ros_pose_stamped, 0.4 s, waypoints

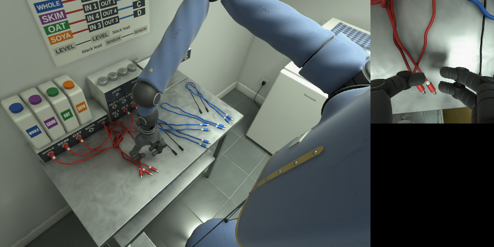R 603 41 57, 1 4 -100, -35 -94 -4, 24, tips 0 -24 159, 15 23 160, -15 23 160. Base. Camera 244 391 898, 31 -55 -77, -80 -59 10
pose: {position: {x: 0.6031, y: 0.0409, z: 0.0568}, orientation: {x: -0.984, y: 0.179, z: 0.000, w: 0.020}}
gripper: {position: 0.0238}
thumb: {thumb_x: 0.0000, thumb_y: -0.0237, thumb_z: 0.1588}
index: {index_x: 0.0152, index_y: 0.0227, index_z: 0.1599}
middle: {middle_x: -0.0152, middle_y: 0.0225, middle_z: 0.1599}
base: {forward: 0.0000, left: 0.0000, turn_left: 0.000}

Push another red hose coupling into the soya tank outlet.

pose: {position: {x: 0.5661, y: 0.0610, z: 0.0468}, orientation: {x: -0.999, y: -0.054, z: -0.001, w: 0.003}}
gripper: {position: 0.0247}
thumb: {thumb_x: 0.0000, thumb_y: -0.0235, thumb_z: 0.1586}
index: {index_x: 0.0152, index_y: 0.0215, index_z: 0.1599}
middle: {middle_x: -0.0152, middle_y: 0.0224, middle_z: 0.1600}
